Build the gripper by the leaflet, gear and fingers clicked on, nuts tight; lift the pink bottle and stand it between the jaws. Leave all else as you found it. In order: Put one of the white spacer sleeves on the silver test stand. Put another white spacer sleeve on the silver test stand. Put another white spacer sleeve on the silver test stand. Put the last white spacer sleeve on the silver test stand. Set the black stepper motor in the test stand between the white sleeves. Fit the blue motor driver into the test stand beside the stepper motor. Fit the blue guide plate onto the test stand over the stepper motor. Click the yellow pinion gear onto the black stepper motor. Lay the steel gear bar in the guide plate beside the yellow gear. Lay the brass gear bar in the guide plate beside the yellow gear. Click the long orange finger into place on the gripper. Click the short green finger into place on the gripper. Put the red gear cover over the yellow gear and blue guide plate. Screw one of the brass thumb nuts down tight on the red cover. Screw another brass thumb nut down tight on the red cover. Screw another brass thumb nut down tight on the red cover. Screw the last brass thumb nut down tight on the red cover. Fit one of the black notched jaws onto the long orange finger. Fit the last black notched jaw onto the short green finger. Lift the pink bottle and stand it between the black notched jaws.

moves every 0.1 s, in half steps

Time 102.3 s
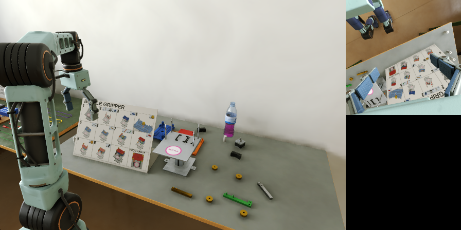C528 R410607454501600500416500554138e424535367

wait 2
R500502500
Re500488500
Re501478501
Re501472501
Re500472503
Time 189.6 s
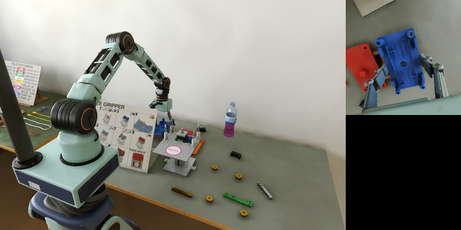C528 R487673544501600500411501546089e446545491

R550404457500536500500
R554400451498546501500
R555400450498552501500
R556402447498556501500
R555402443497558500500
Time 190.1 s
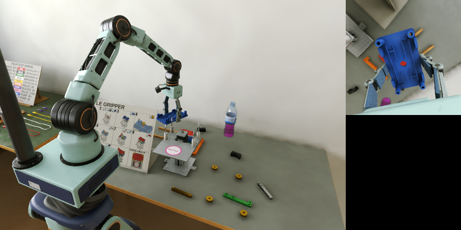C528 R501647531500600500439500579089e446530480

R550404439497558500500
R543408430497560500500
R536416420498560501500e484462460
R527426407500560500500
R515438398497558500500
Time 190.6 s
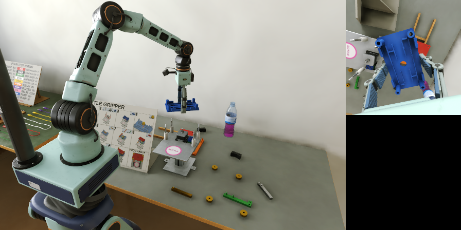C528 R511625513500600500486500599089e442519468

R504454386497554500500
R495476383498550501500
R490512394498544501500
R492542414497536500500
R497552451497522500500
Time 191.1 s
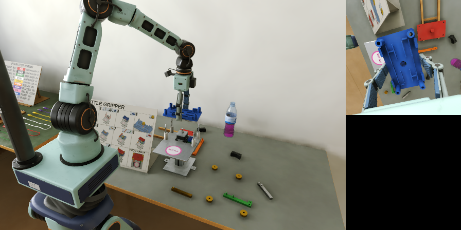C528 R511621481500600500536500593089e438511455

R500546483497512500500
R499528498
hold
hold
hold
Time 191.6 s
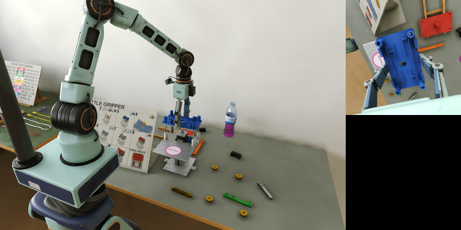C528 R511627479500600499541501591089e439512457

hold
R502504499501500502500
R503508498
R503510498502502499500
R502508499502502499500
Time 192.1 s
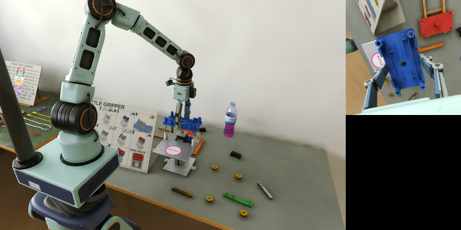C528 R511629479500600499541501591089e440512458

R502508499
R503510500
R500512500
R500514500
R501500502
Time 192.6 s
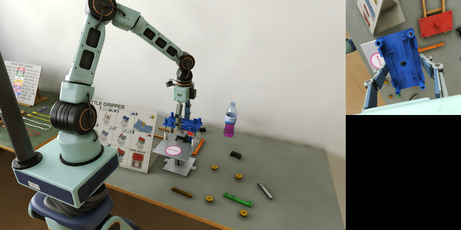C528 R511630479500600500541500591089e441513458

R500500500
hold
hold
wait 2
R498502501
R496504501
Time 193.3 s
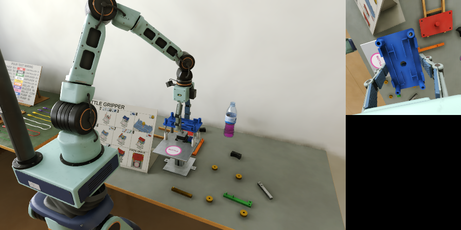C528 R511630479500600500541500591089e440513458

R496506501
R496506498
R498504497
R501504494
R504504495
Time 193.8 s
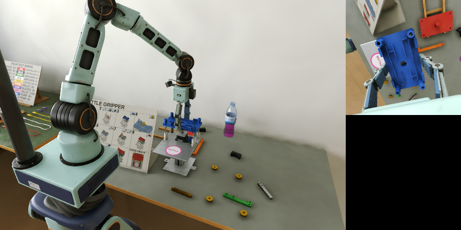C528 R511630479501600500541500591089e440512457

R505504496
R507504500
hold
R507504503
R505504504
R502504503
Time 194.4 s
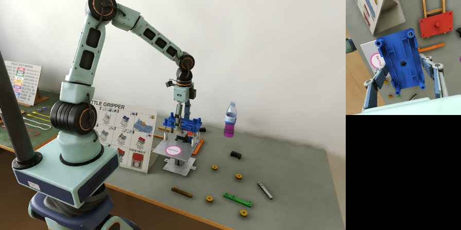C528 R511630479500600500541500591089e441513458

R501504504
R498504501
hold
R502498499
R503498498
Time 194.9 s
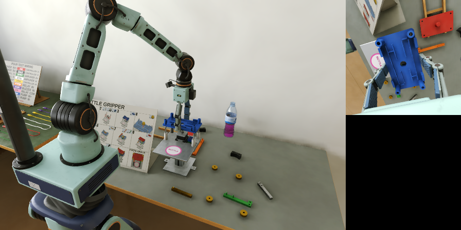C528 R511631479500600500541500591089e441513458

hold
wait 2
R502504499
R502508499
R502512499
R502512499
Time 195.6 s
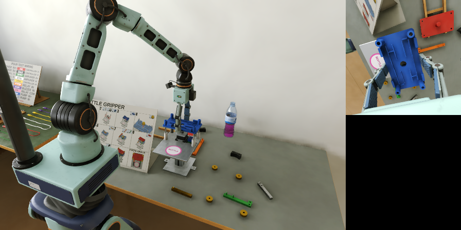C528 R511632479500600500541500591089e441513459

R502512499
R502510499
R502510499
R502512499
R502512499
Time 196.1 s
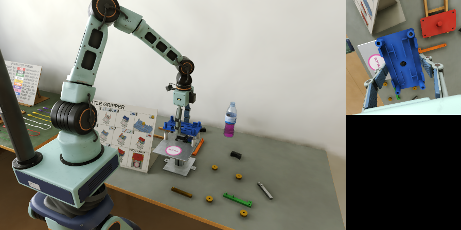C528 R511635479500600500541500591089e442514460

R502512499500502500500
R502510499
R502510499
R502510499
R502512499
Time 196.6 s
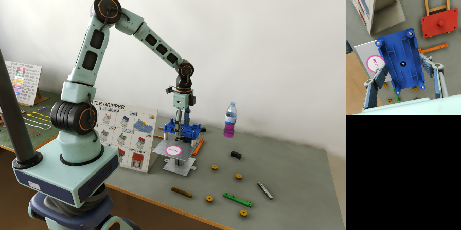C528 R511638479500600500541500591089e443515461

R502512499
R502510499
R502510499
R502510499
hold
